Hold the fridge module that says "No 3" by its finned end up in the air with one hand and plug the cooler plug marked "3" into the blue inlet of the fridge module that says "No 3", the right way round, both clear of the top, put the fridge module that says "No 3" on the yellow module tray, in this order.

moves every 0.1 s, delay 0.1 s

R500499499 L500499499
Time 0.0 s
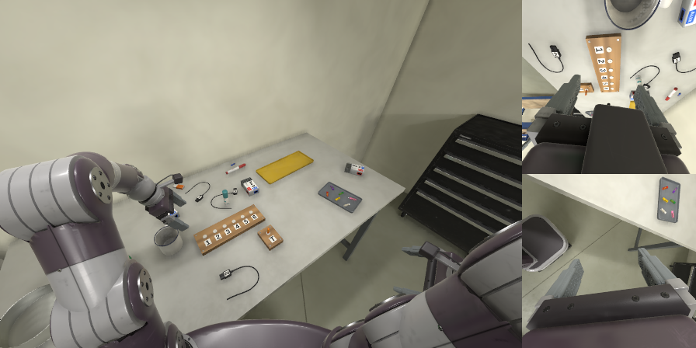C540 R594628305483585550547463580094e554535262 L432637354534592519465493593094e437544292

R500498499 L500498499
R500494499e500494500 L500494499e500494500
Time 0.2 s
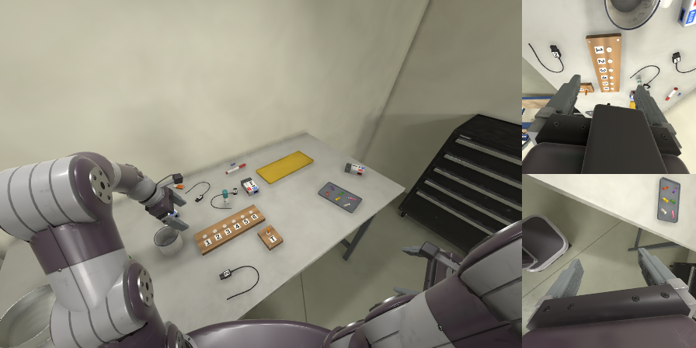C540 R594628305483585550547463580094e554535262 L432637354534592519465493593094e437544292

R500487500e501487500 L500487500e500488501
R500481500e501481500 L500482500e500482501
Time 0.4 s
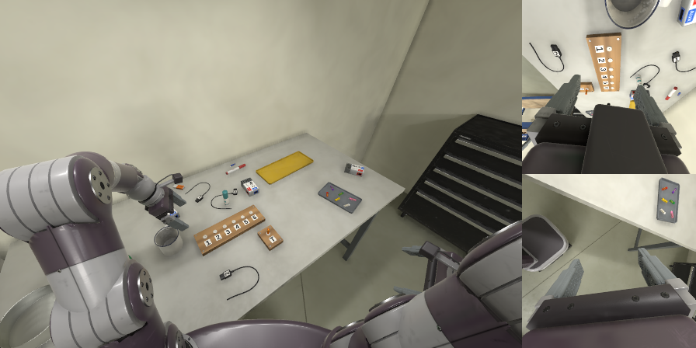C540 R594628305483585550547463580094e554535262 L432637354534592519465493593094e437544292

R500477499e499479500 L500477499e500479499
R500473499e496478499 L500472499e501476497
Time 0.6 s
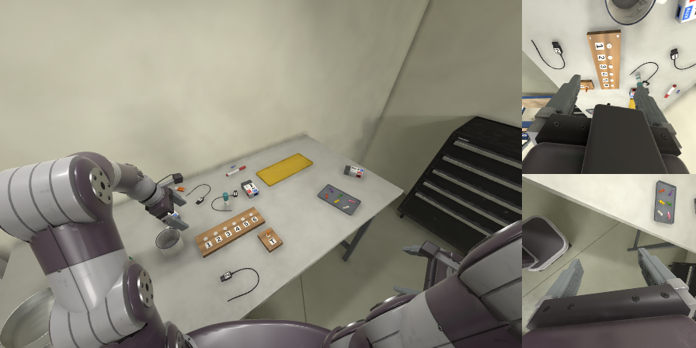C540 R594628305483585550547463580094e553535262 L432636354534592519465493593094e437544292

R500474499e497479499 L499473499e501477498
R500477499e499479500 L500477499e500479499
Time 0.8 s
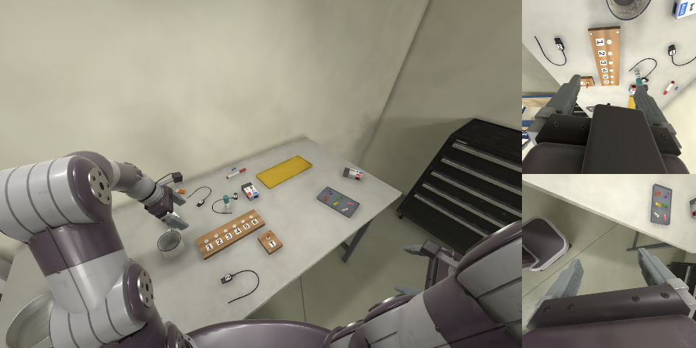C540 R594627305483585550547463580094e553536262 L432635354534592519465493593094e437544292

R500480499e501479500 L500480499e500480501
R500480499e501479500 L500479500e500479501
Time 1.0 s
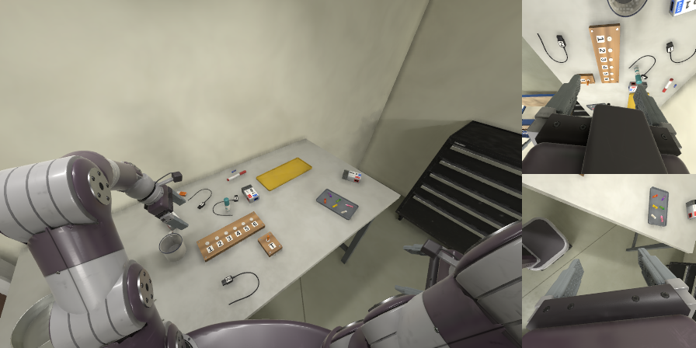C540 R594626305483585550547463580094e553536262 L432635354534592519465493593094e438544292

R500479500e500479500 L500479500e500479500
R500478500e500479500 L500478499e500479500
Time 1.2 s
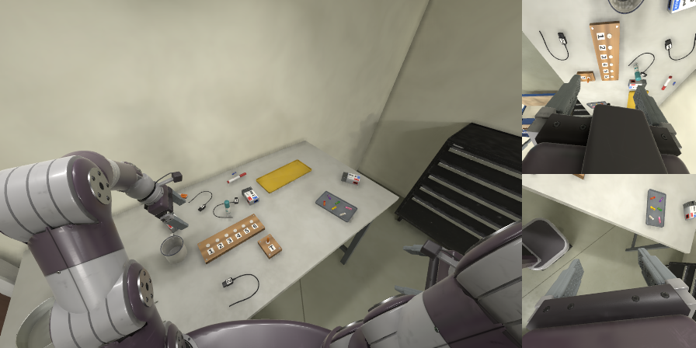C540 R594627305483585550547463580094e552535262 L432635354534592519465493593094e437543292

R500479499e501479500 L500479499e500479500
R500479499e501479500 L500479499e500479501
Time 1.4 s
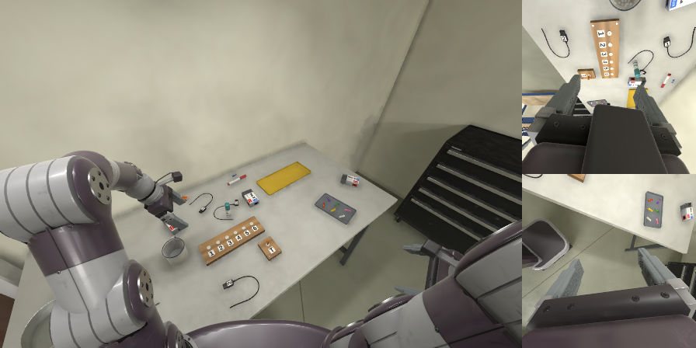C540 R594627305483585550547463580094e553535262 L432635354534592519465493593094e438543292

R500478499e500479500 L500478499e500479500
R500478499e500479500 L500478499e500479500
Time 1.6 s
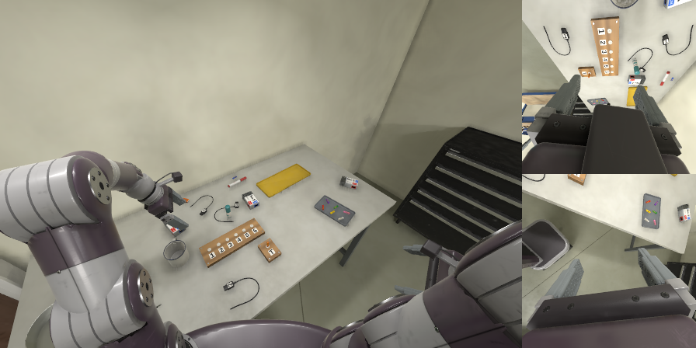C540 R594626305483585550547463580094e553535262 L432635354534592519465493593094e438543292

R500479499e500479500 L500479500e500479500
R500480499e501479500 L500480500e500480501
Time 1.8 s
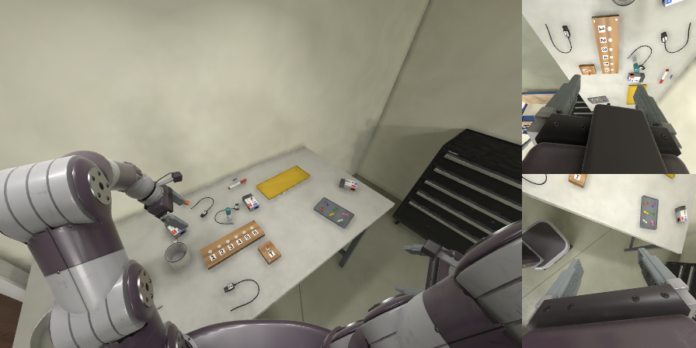C540 R594626305483585550547463580094e553536262 L432635354534592519465493593094e438544292

R500479500e500479500 L500479499e500479500
R500479500e501479500 L500479499e500479500
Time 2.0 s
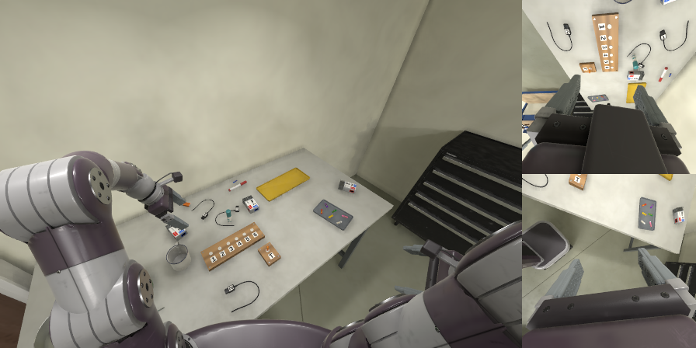C540 R594627305483585550547463580094e553535262 L432635354534592519465493593094e437543292

R500483499e503479501 L500483499e499480502
R500489499e505483501 L500488499e499484503
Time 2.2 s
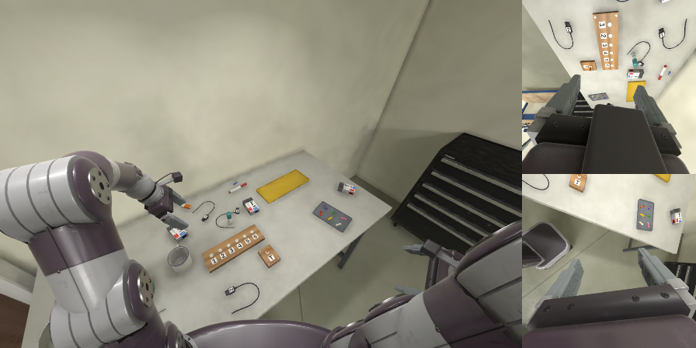C540 R594627305483585550547463580094e553535262 L432636354534592519465493593094e437543292

R500494499
hold
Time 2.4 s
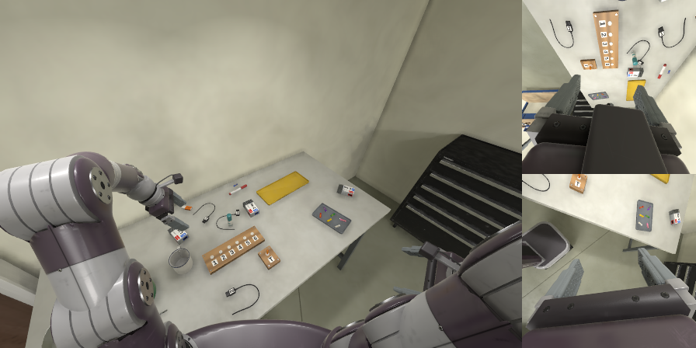C540 R594629305482585550547463580094e554535262 L432637354534592519465493593094e437544293

hold
hold
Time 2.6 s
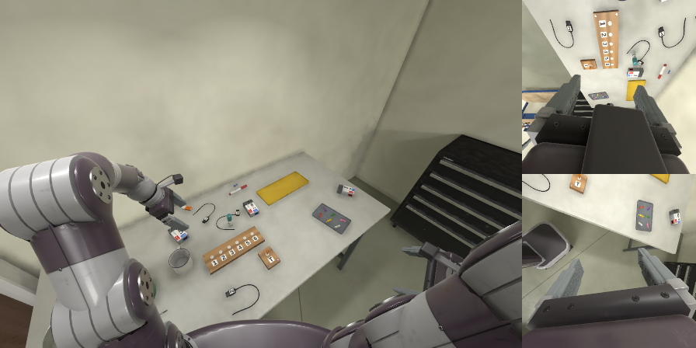C540 R594628305483585550547463580094e554535262 L432637354534592519465493593094e437544293

hold
hold
B502498502
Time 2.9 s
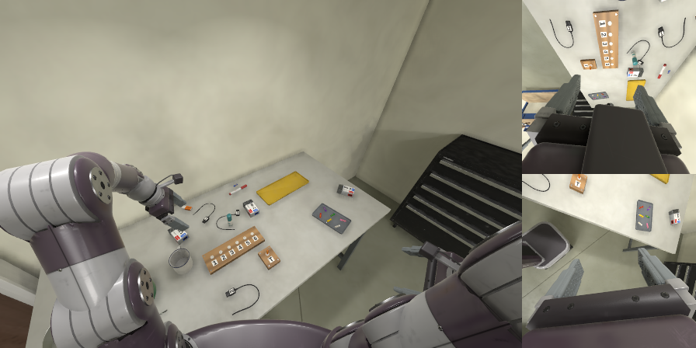C540 R594628305483585550547463580094e554535262 L432637354534592519465493593094e437544292

B507493504
B513487508
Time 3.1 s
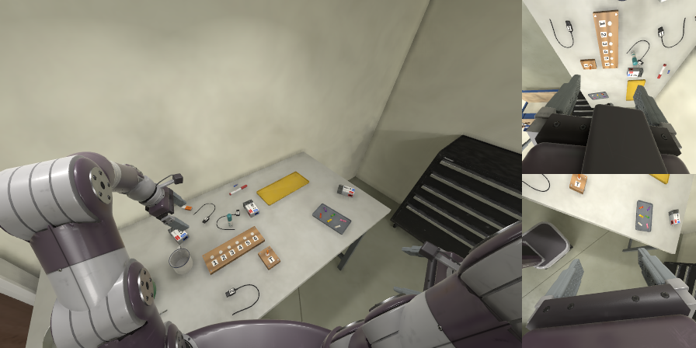C540 R594628306483585550547463580094e554535262 L433637354534592519465493593094e437544293

B519482511
B525477515
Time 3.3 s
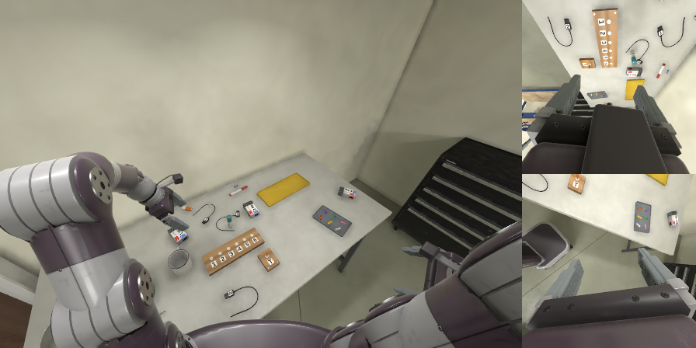C540 R594628306483585550547462580094e555535263 L433637355534592520465493593094e438544294

B530472518
B535468521
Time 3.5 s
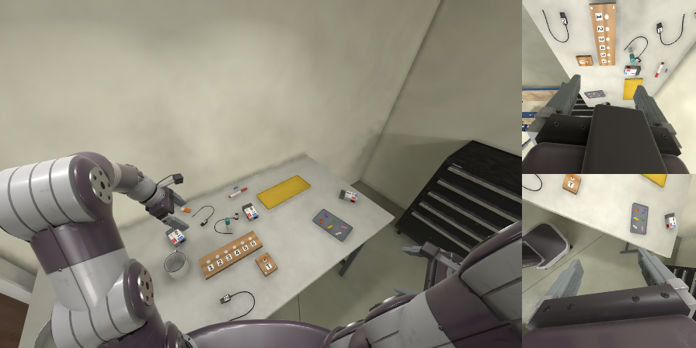C540 R594628306483585550547463580094e554535263 L433637354534592519465493593094e438544293

B539464523
L500499501 B543460526
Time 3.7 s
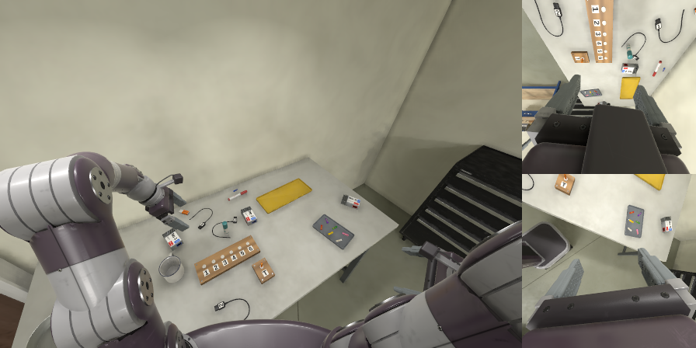C540 R594628306483585550547463580094e554535263 L433637354534592519465493593094e438544293

B546457528
B549455529
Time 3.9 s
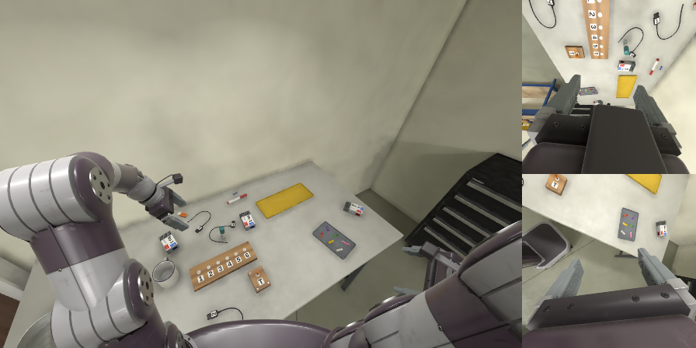C540 R594628305483585550547463580094e554535263 L432637354534592519465493593094e437544293

B551453530
B552452531
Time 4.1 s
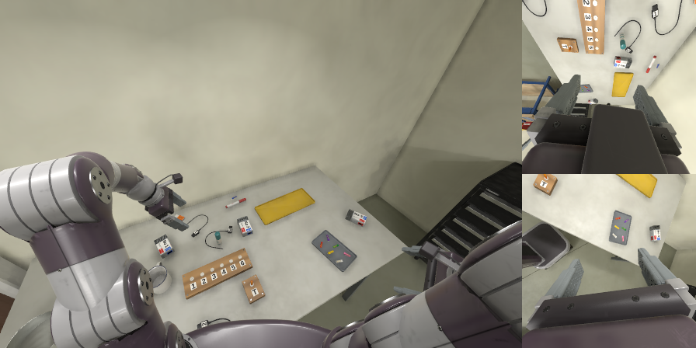C540 R594628305483585550547463580094e554535262 L432637354534592519465493593094e437544293

B553451532
B554451532
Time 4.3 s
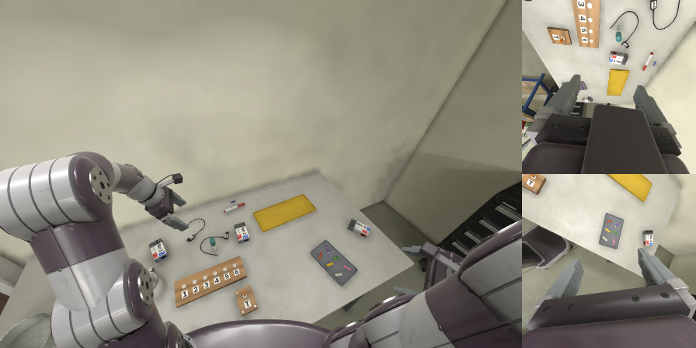C540 R594628305483585550547463580094e554535262 L432637354534592519465493593094e437544293

B554451532
B553452532
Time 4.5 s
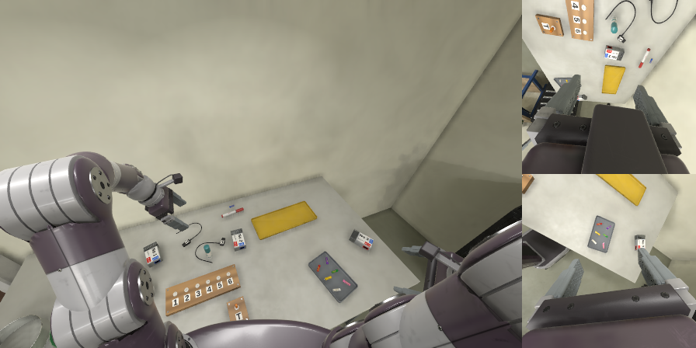C540 R594628305483585550547463580094e554535262 L432637354534592519465493593094e437544293

B550454530
B548456529
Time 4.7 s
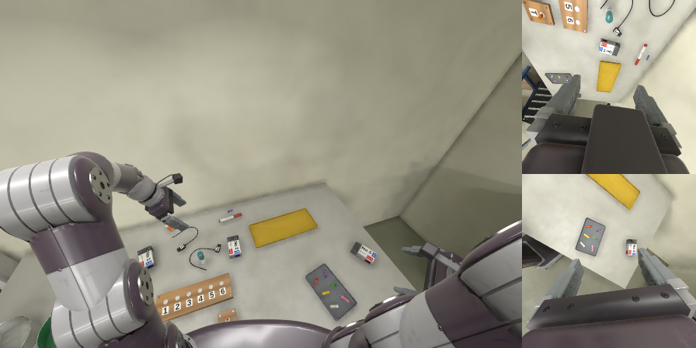C540 R594628305482585550547463580094e551535258 L432637354534592519465493593094e435544290

B545459527
B541462525
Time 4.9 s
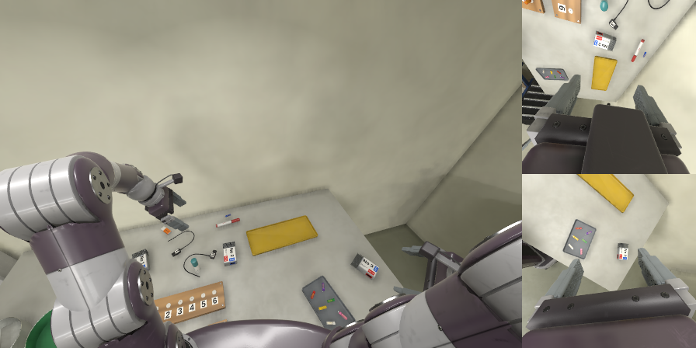C540 R594628305482585550547463580094e553535262 L432637354534592519465493593094e436544292

B537465522
B532470519
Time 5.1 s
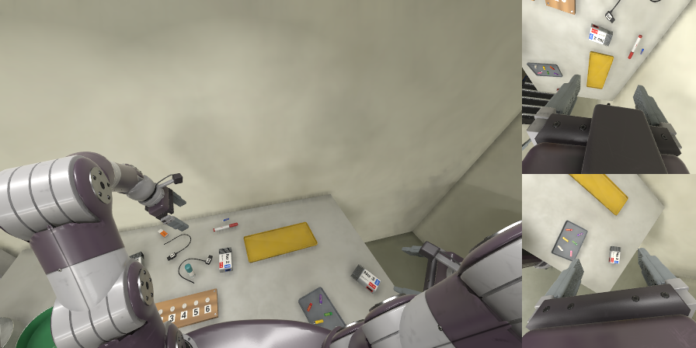C540 R594628305482585550547463580094e553535261 L432637354534592519465493593094e437544292

B527475516
B522479514
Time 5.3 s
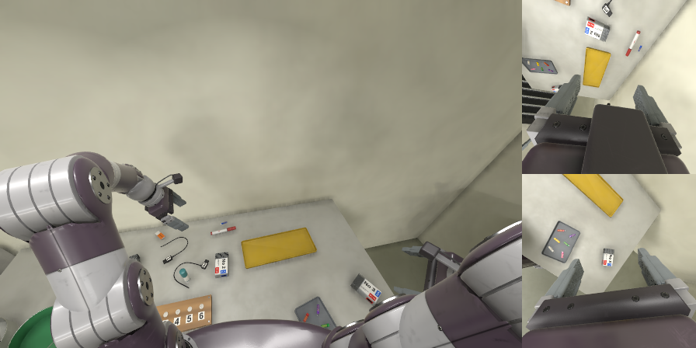C540 R594628305482585550547463580094e553535261 L432637354534592519465493593094e436544291

B517484510
B511490506
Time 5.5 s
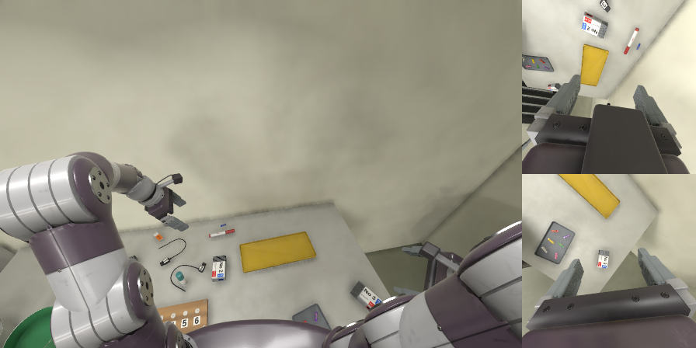C540 R594628305482585550547463580094e553535261 L432637354534592519465493593094e436544291

B505495503
hold
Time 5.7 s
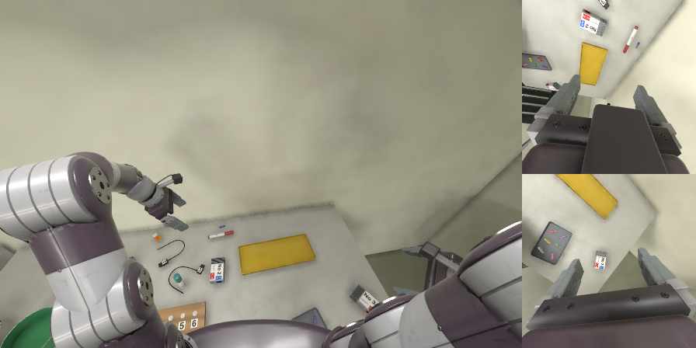C540 R594628305482585549547463580094e553535261 L432637354534592519465493593094e436544291

hold
hold
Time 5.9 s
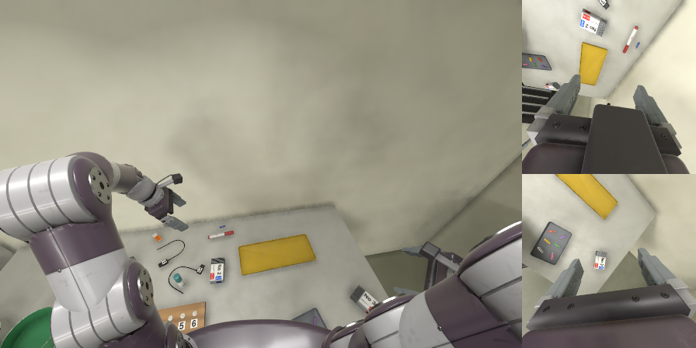C540 R594628305483585550547463580094e554535262 L432637354534592519465493593094e437544292

hold
L501500501
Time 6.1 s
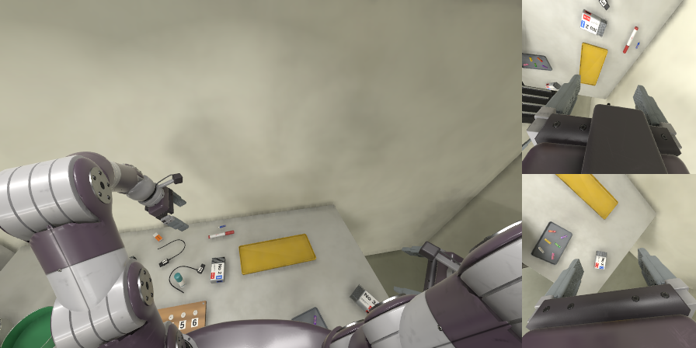C540 R594628305483585550547463580094e554535262 L432637354534592519465493593094e437544293

hold
hold
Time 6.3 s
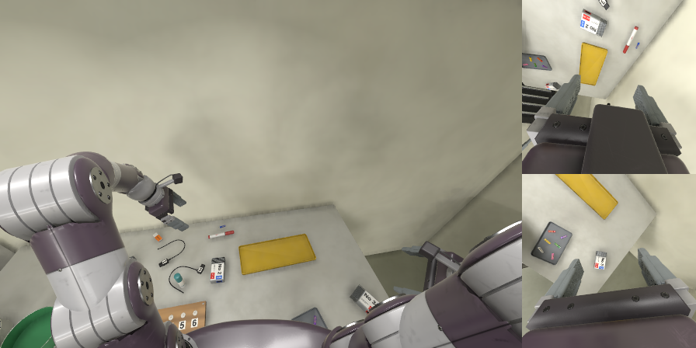C540 R594628305483585550547463580094e554535262 L432637354534592519465493593094e437544292

hold
R499501498497492498500 L499500498500507502500
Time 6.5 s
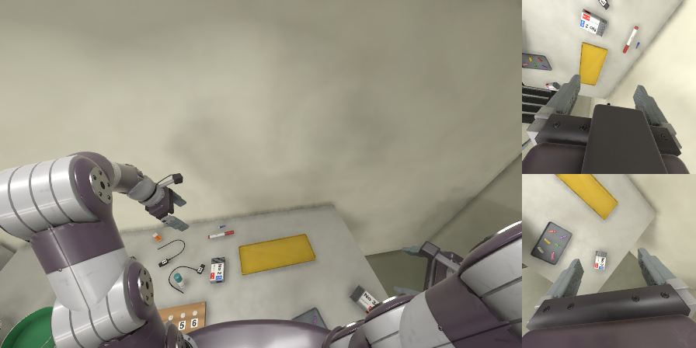C540 R594628305483585550547463580094e554535262 L432637354534592519465493593094e437544292

R499503498493483496500 L500503498499514504494
R499507499491475494500 L500507498499521506500
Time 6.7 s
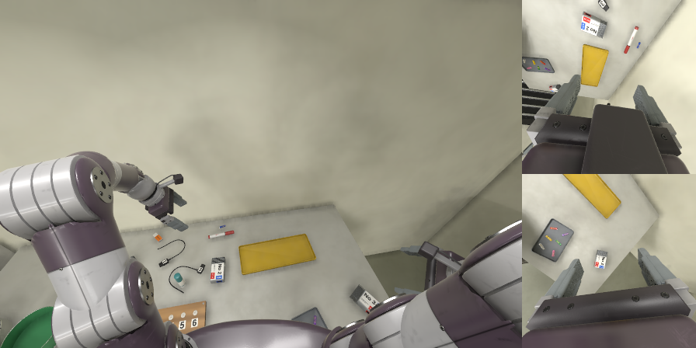C540 R594629305480588543536466587094e556535263 L432637354533593516475493596088e437544294

R499512500490470494500 L500512497499525507496
R499517501490468493500 L499517497499527507500
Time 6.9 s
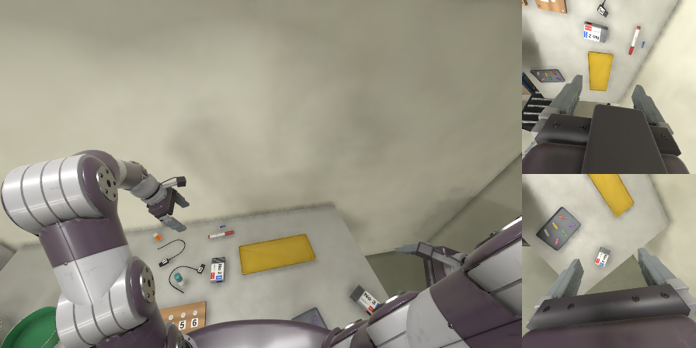C540 R594631305476592532515471595094e559536265 L432640354531595509493493599084e437546296

R500520502491467493500 L500521497498528506496
R500523503492467493500 L500524497498528505500
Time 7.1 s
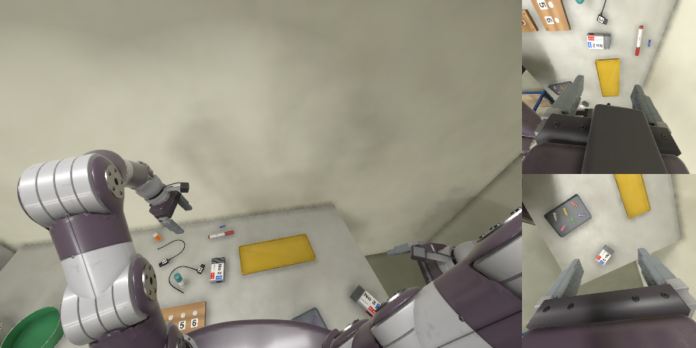C540 R593636306474595519490478597094e563537269 L432644353527596501514494599080e437548300

R501526504493466493500 L499528496499528505497
R502529506494466493500 L499531496499528504500
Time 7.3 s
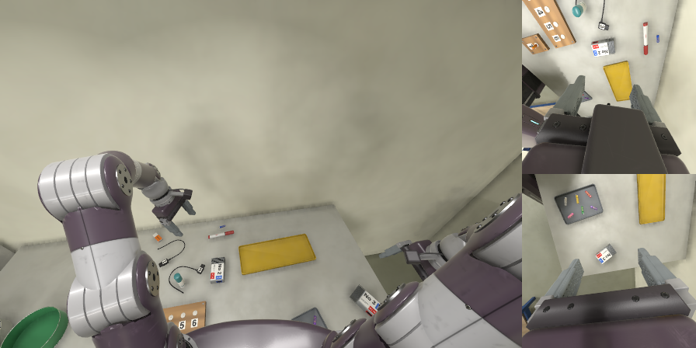C540 R594642307476597507464485592094e567538274 L432650352524597495535496594077e437551305

R502531507494467494500 L499533496498528504496
R502534507495467494500 L499535496498528503500
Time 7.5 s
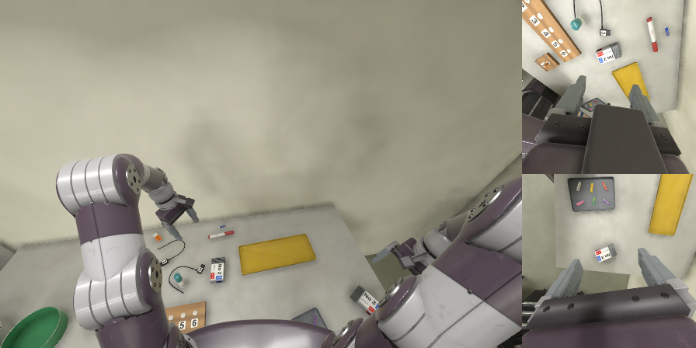C540 R594648308479598496442491581094e571541280 L432657352520597489554499584073e437555309

R503536508496466494500 L498536496498528502496
R503537509496466495500 L498537496498528502500
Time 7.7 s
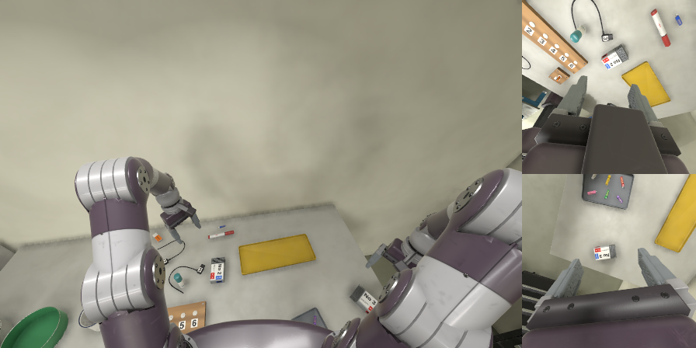C540 R595656310485598488423496564094e574545287 L431665351515597483570501571069e437560314

R503539510497465496500 L498538496497528502497
R503541510497465496500 L499538496497528501500
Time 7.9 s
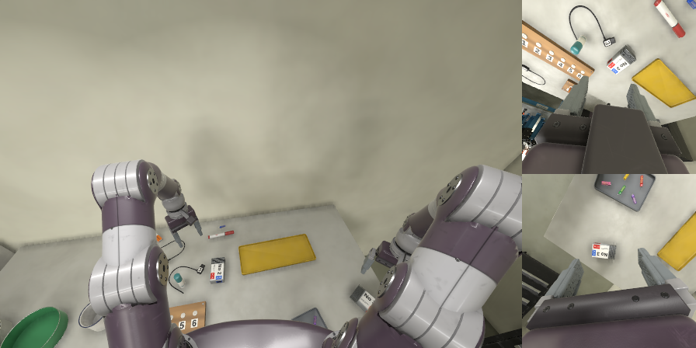C540 R596665313492598482409500542094e577550295 L431674351510597478584504555066e437565319

R504542511498466496500 L499538496497528500496
R504543511498466497500 L499538496497528500500
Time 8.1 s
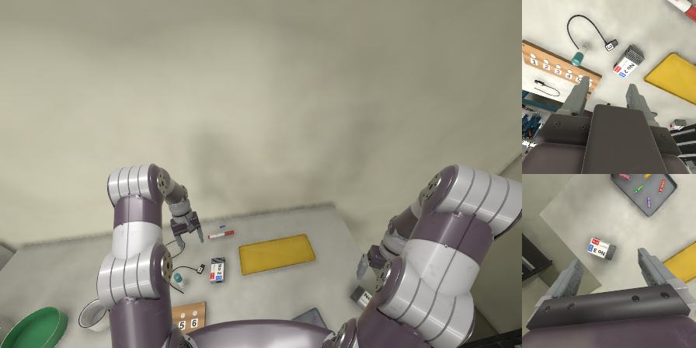C540 R597674315499598479402503518094e579556302 L431682350505596474593505536062e438572323

R503544511498465498500 L498537495496528499500
R503544510498465499500 L498535495496527499500
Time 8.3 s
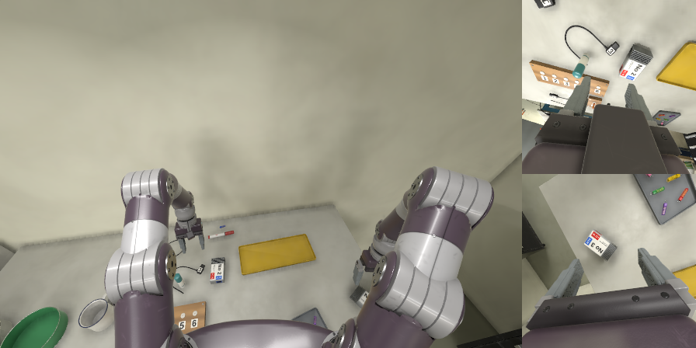C540 R598684318506597477400504492094e580563309 L431690349500595470599504515062e439578327

R503543510498465500500 L498534496496527499500
R503541509498466501500 L498533496496528498500
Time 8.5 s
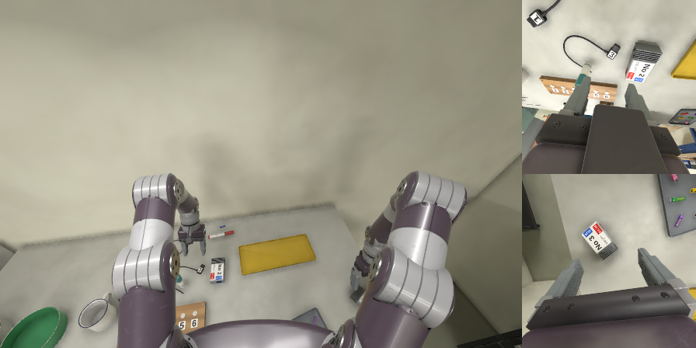C540 R599693320512597477406503466094e581571315 L430698348495594467600504495062e440585331

R503539507499468502500 L497531496495526498500
R503535504499477502500 L497528496497518499500
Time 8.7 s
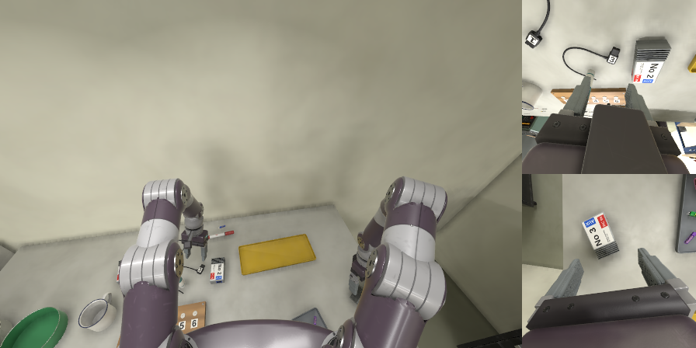C540 R599700322515596478414501449094e581575318 L430703348491593465598501480062e441588332

R502530501500487501500 L498525496499510499500
R501517500 L499515497
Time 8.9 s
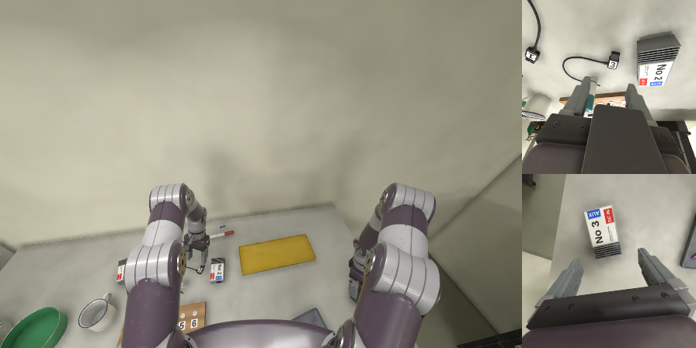C540 R600709323516596479424499435094e582586321 L429710347488593464594500467062e442596334

hold
hold
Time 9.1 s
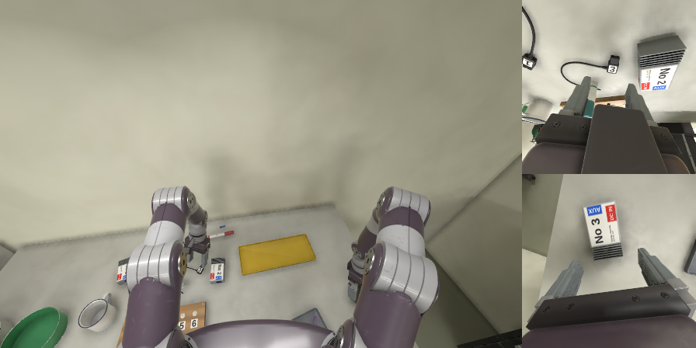C540 R600711323517597480424500435094e583587322 L429712347488593464594500467062e442597334

R500499498500500500500
hold
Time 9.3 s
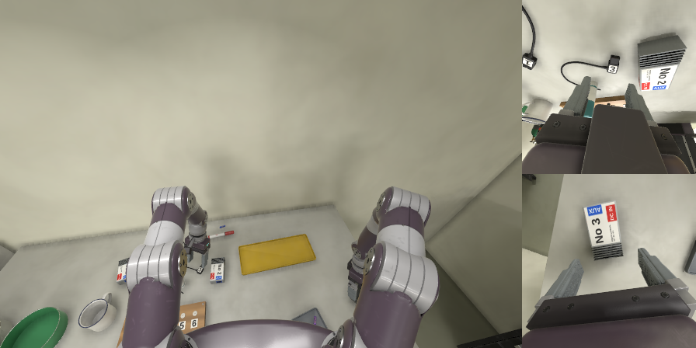C540 R600710323517597480424500435094e583587322 L429712347488593465594500467062e442597335

L500499499
hold
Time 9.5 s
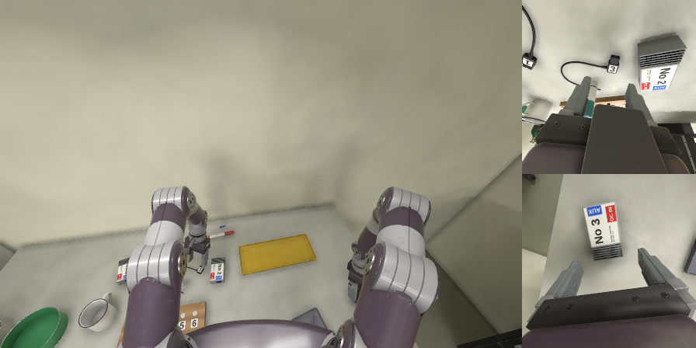C540 R600711323517597480424499435094e583587322 L429711347488593465594500467062e442597334

hold
R500498499
R500498498 L499498498
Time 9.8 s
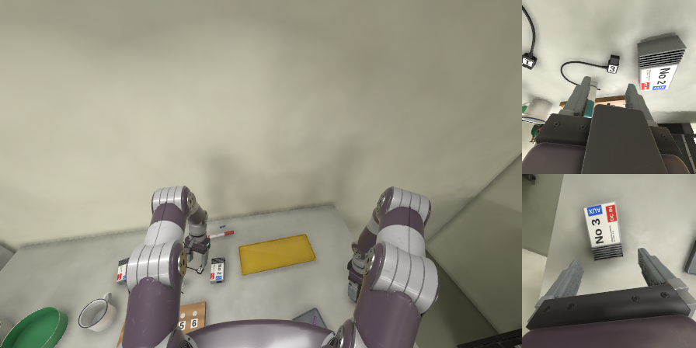C540 R600710323517597480424499435094e583587322 L429711347488593465594500467062e442597335

hold
hold
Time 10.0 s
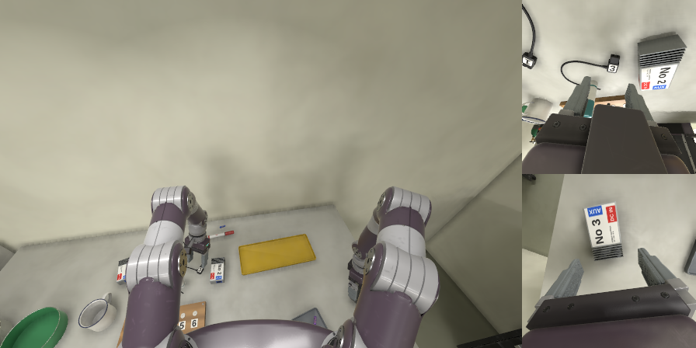C540 R600710323517597480424499435094e583587322 L429711347488593465594500467062e442597334

R499499499
hold
R501504498501500500487 L500504496500500500477
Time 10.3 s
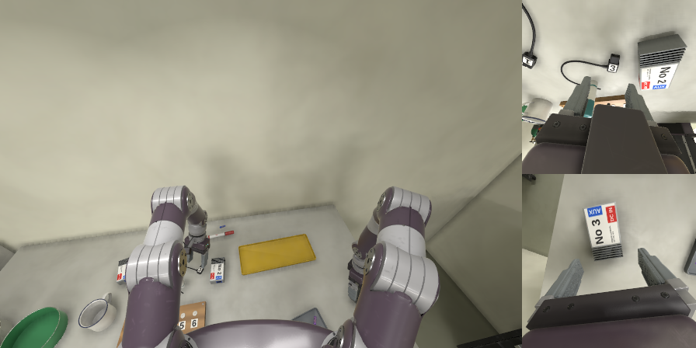C540 R600710323517597480424499435094e583587322 L429711347488593465594500467062e442597334

R504514496501501500500 L500513490500500501500
R505523495 L500521488500500501486
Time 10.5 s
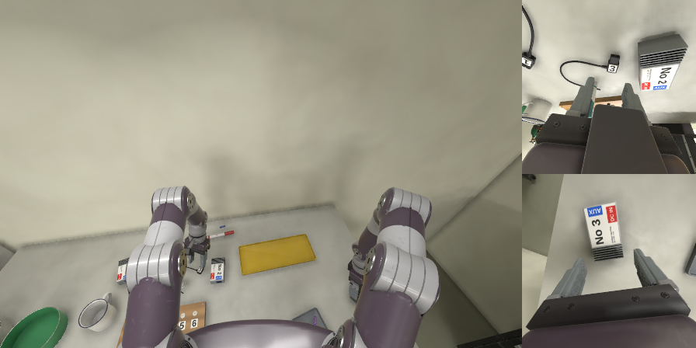C540 R601713322516597480424500435081e584589322 L430714345487593465594500467039e442598335

R504526497 L500525492
R501522498 L500522496
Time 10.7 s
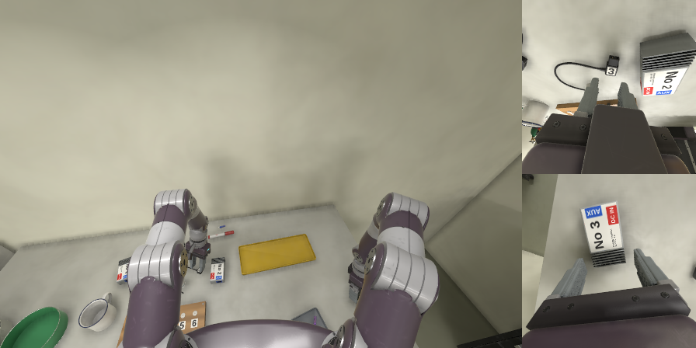C540 R602719322516597480424500435081e585595322 L429719343487593464594500467036e442603336

R499514499 L500515498
R499507499 L500508499
